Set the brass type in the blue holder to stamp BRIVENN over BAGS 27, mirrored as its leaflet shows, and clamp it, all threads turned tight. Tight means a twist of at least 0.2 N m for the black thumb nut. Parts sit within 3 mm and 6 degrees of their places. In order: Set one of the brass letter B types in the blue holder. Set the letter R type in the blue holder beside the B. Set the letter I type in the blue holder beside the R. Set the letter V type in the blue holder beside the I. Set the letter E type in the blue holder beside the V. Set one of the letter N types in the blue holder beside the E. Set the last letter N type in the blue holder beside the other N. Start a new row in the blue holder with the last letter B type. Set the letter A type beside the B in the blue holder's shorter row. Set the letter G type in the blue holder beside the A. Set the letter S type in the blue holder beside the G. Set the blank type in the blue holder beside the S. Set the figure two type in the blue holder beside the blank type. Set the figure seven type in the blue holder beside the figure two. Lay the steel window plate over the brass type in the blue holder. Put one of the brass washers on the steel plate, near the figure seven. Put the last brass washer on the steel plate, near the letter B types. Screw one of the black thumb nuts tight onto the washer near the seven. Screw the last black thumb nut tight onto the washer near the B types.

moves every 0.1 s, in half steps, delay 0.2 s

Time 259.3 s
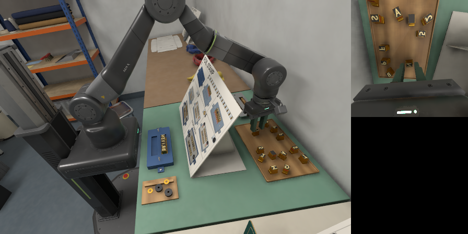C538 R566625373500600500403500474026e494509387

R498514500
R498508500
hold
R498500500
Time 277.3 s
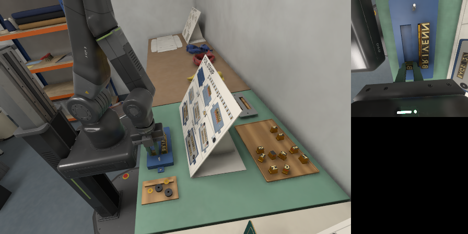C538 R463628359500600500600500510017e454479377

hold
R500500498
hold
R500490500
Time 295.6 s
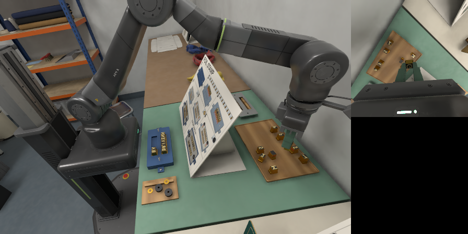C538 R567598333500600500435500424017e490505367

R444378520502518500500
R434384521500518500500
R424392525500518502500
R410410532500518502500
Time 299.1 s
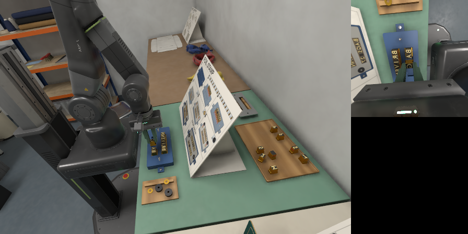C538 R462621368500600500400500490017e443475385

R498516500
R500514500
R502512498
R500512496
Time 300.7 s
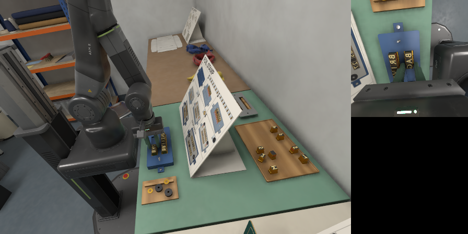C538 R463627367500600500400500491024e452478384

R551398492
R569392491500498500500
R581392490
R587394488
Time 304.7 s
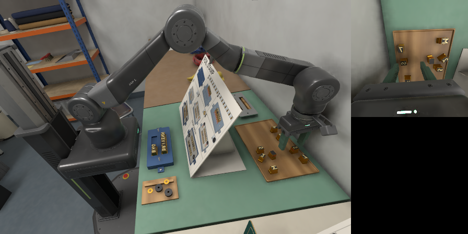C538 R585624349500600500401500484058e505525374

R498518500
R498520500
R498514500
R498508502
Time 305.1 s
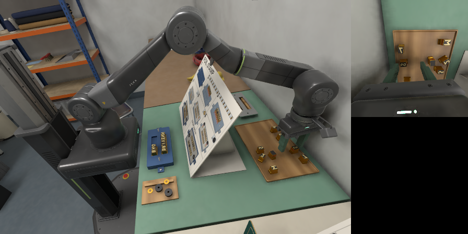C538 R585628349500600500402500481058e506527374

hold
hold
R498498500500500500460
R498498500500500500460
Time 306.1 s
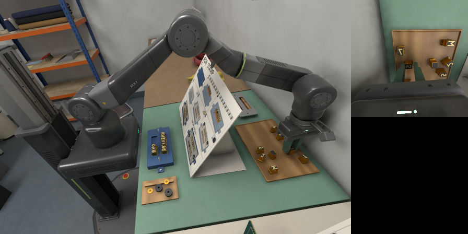C538 R585629349500600500402500481018e506528374

hold
hold
R500482500
R498460502
R488426503
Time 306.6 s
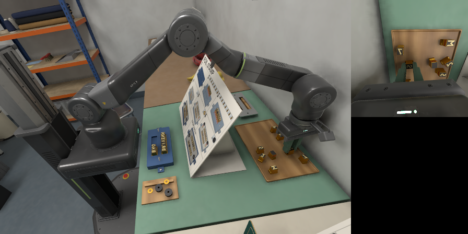C538 R585629349500600500402500481017e506528374

R474400506
R455384509
R443380512
R435378513500502502500
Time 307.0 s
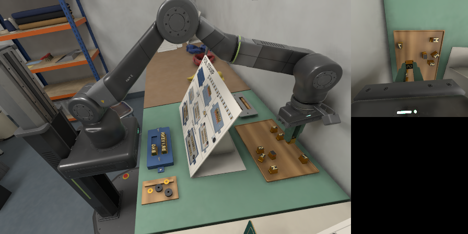C538 R581612349500600500402500481017e501518374

R431380513
R429384515500502500500
R425386515500502500500
R419388516500502502500
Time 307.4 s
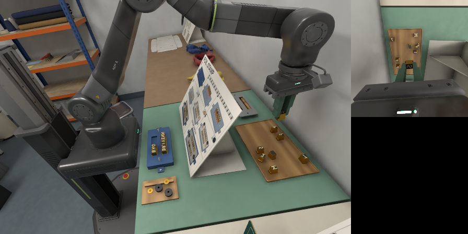C538 R567586352500600500402500482017e485499377

R415394518500502502500
R404406519500504502500
R392424521
R380458524500502500500
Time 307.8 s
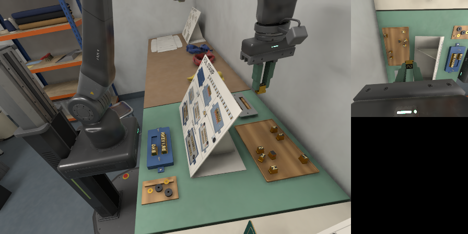C538 R550563355500600500401500484017e465484379

R374494525500502500500
R376532523
R384560522500502502500
R392580521
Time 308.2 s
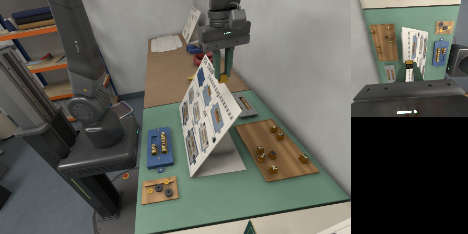C538 R524557360501600500401501485017e440474383

R400588519500504500500
R407596518
R411600516
R415602516500502502500
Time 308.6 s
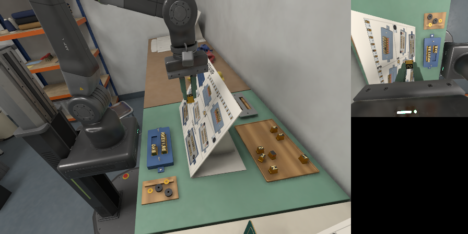C538 R501575364501600500401500488017e424470384

R417602516
R415602516500502500500
R415598516
R417590516500504500500
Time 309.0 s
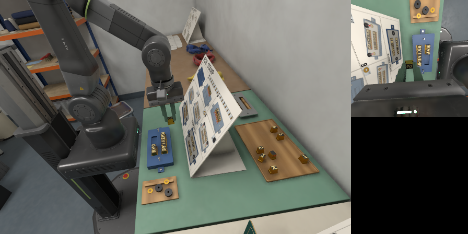C538 R482598368500600500401500489017e422470385

R425580515
R443556510
R464532505
R484514503
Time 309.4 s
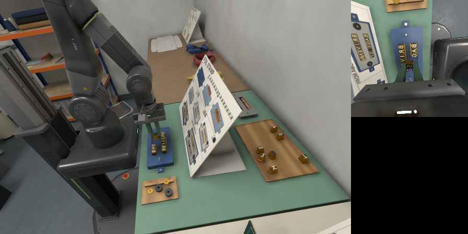C538 R465617371500600499400500491017e433472386

R496504502
hold
hold
hold
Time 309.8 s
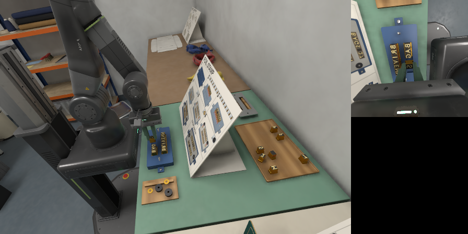C538 R462620372500600500400500491017e438473387

hold
R500500498
R502502498
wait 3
R498508500
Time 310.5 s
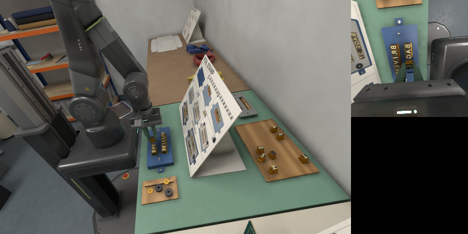C538 R462620371500600500400500491017e439473386

R498516500
R498520500
R498520500
R500518500
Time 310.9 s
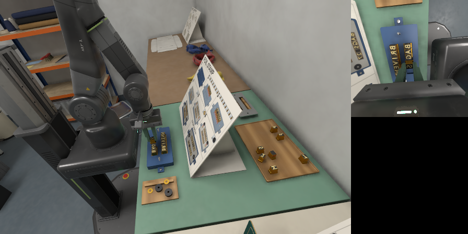C538 R462623371500600500400500491017e445475387

R500514500
R500512498
R500510494
R502506496
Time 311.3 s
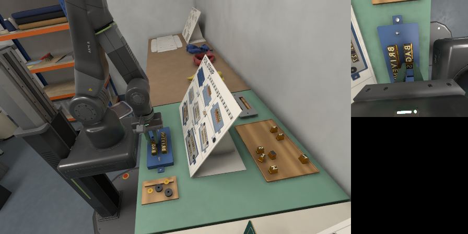C538 R462626371500600500400500491017e450477387

hold
R500500498
hold
R500500498500500500510
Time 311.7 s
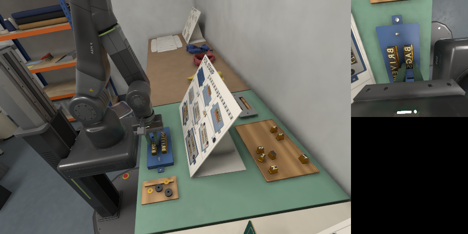C538 R462628371500600500400500491017e454478387

R500500498500500500507
hold
hold
hold
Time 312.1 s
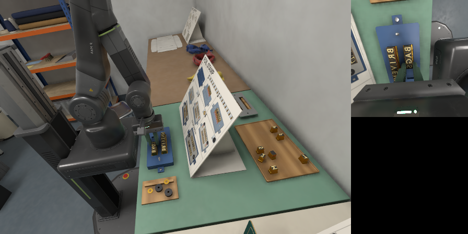C538 R462628371500600500400500491017e454478387

hold
R498496500
R498484500
R502466500
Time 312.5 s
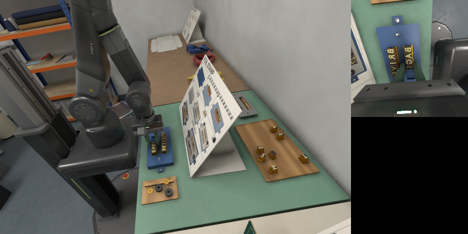C538 R462628371500600500400500491024e454478387

R518436497500504500500
R535410490500506500500
R555398486500514500500
R571396483500520500500
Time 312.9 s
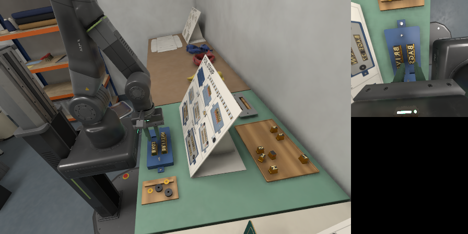C538 R465617370500600500400500492024e439473386

R584398480500526500500
R588400478500530500500
R590402478500532500500
R592404478500532500500
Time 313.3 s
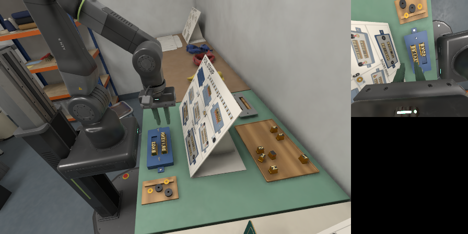C538 R481595366500600500400500509024e419470384

R594406478500532500500
R598410477500530500500
R600414477500530500500
R604420475500532500500
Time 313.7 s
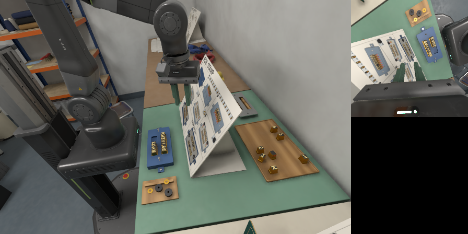C538 R500574361500600500405500532024e421470384

R610428474500532500500
R616442472500532500500
R622474470498532500500
R622508470498532500500
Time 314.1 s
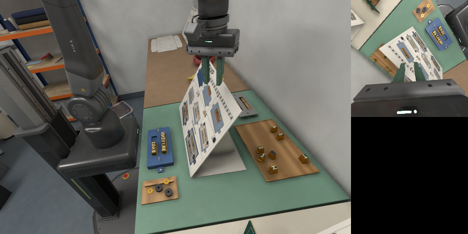C538 R523557356500600500415500553024e435472382

R610552474500532500500
R590588478500530498500
R567614485500530498500
R549624489500532498500
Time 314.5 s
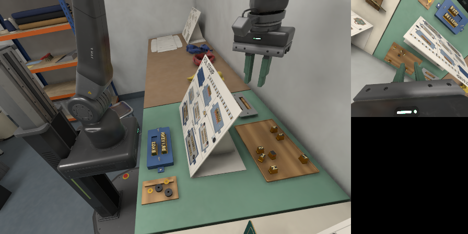C538 R548561350499600500430499572024e459481378

R539630491500532498500
R533632492500532498500
R530634494500532500500
R530630494498530500500
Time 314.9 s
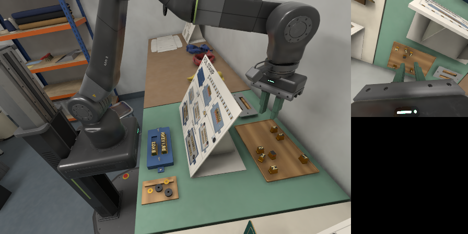C538 R559588347500600500449499586024e476492375

R531622492498528498500
R528608494500526498500
R520578495500518498500
R512548497500512498500
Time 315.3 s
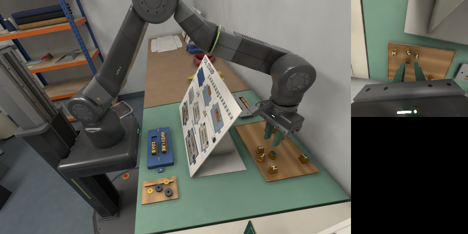C538 R566615345499600500469500595024e490505373

R504520498
R500506500
hold
hold
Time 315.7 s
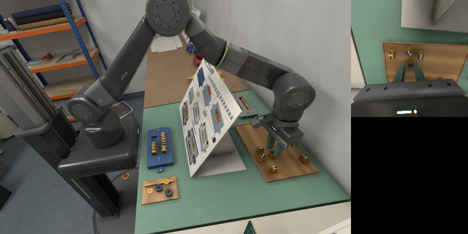C538 R568624345500600500477500597024e497513372

hold
hold
R498498502
R496496504
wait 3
R498506500500498500500
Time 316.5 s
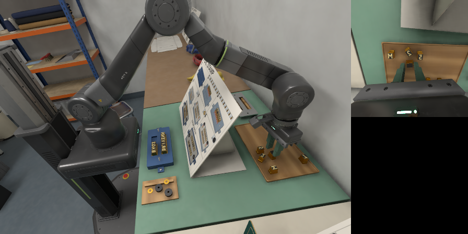C538 R568624345500600500477500597024e496512372

R498514502
R498520502
R498520502
R498516500
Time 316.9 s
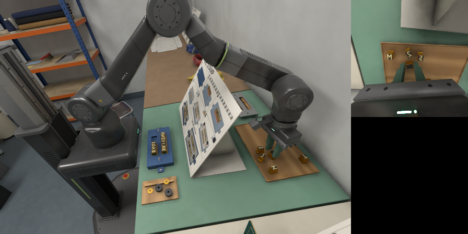C538 R568626345500600500476500597024e497513372

R498508500
hold
hold
R498498502498498500476
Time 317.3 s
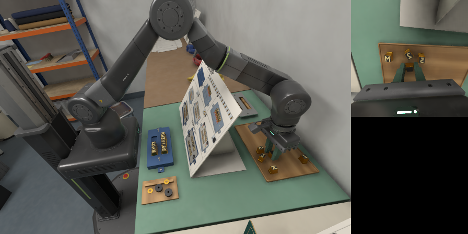C538 R568629345500600500476500597024e498515372

hold
R498498502500500500500
hold
hold
hold
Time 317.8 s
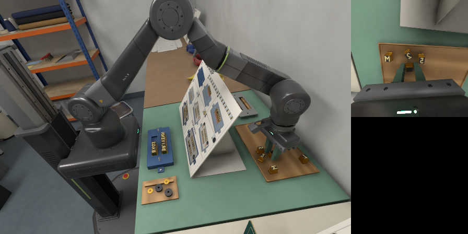C538 R568629345500600500475500597024e498515372

hold
hold
R498482500
R498462500
R494428502500496500500
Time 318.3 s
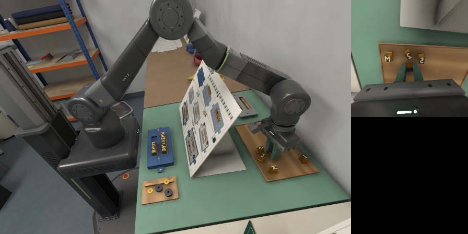C538 R568629345499600500475500597017e498515372

R490402505500488500500
R481380507500468500500
R471374510500446500500
R465372512500424500500
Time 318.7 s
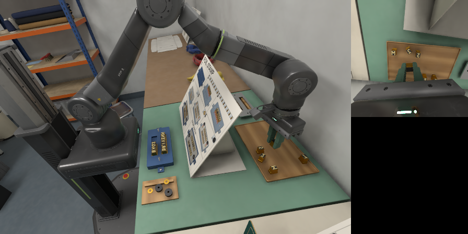C538 R566612345500600500468500595017e493508373

R463372511500408500500
R459374513500400502500
R453376515500398502500
R441382518500398502500
